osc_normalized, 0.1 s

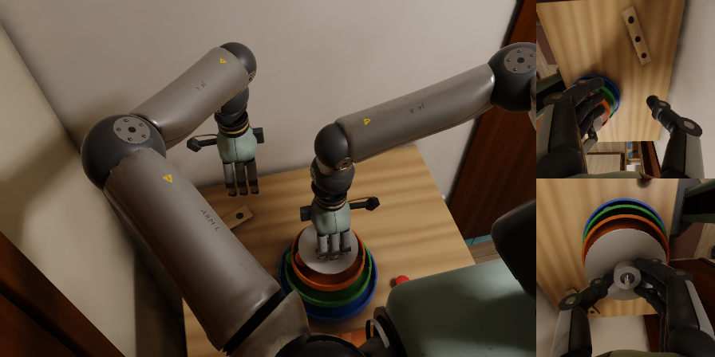R 453 115 173, -2 3 -100, -100 2 2, 38, tips 0 -26 145, 23 20 145, 0 30 147, -23 18 145. L 604 257 264, -1 0 -100, 99 -15 -1, 62, tips 0 40 145, 23 -39 147, 0 -39 147, -23 -38 147. Base. Camera -56 273 1101, 60 -6 -80, -21 -97 -8

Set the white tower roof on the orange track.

[-0.001, -0.055, 0.068, 0.000, 0.000, 0.000, 0.35, 0.000, -0.015, 0.000, 0.000, 0.016, 0.001, 0.000, 0.017, -0.001, 0.000, 0.020, 0.000, 0.000, 0.000, 0.000, 0.000, 0.000, 0.000, 0.02, 0.000, 0.000, 0.000, 0.000, 0.000, 0.000, 0.000, 0.000, 0.000, 0.000, 0.000, 0.000, 0.000, 0.000, 0.000]
